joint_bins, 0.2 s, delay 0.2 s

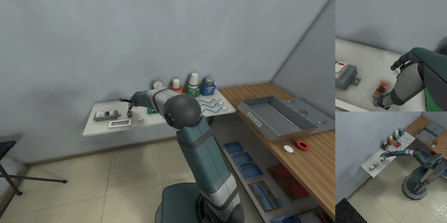R joints -39 36 86 12 44, 593 468 76, -4 50 -87, 100 9 0, 50, tips 15 3 124, 15 91 126, 6 43 74. Torso joints 489. Base. Camera 21 176 623, 71 3 -71, 4 -100 0

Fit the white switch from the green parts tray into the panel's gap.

140 121 135 134 106 131 128 128 128 128 128 128 128 128 128 128 128 128 128
